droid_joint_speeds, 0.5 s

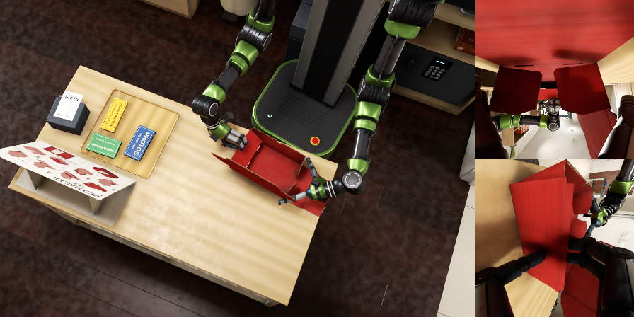R joints 1 14 81 22 -90 -92, 571 -65 830, 3 88 -47, -11 47 88, 23, tips 0 -21 125, 12 21 131, -12 19 132. L joints 17 10 76 69 -65 158, 575 161 817, 0 -84 -55, 99 -7 10, 126, tips 0 103 127, 12 -102 129, -12 -102 129. Torso joints 613. Base. Camera 1128 228 2548, -28 -16 -95, -52 85 1

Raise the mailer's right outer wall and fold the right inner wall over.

[0.00, 0.00, 0.00, 0.00, 0.00, 0.00, 0.93, 0.000, 0.000, 0.000, 0.000, 0.000, 0.000, 0.000, 0.000, 0.000, -0.02, -0.01, 0.01, 0.00, 0.02, 0.00, 0.00, 0.000, 0.000, 0.000, 0.000, 0.000, 0.000, 0.000, 0.000, 0.000, 0.000, 0.000, 0.000, 0.000]
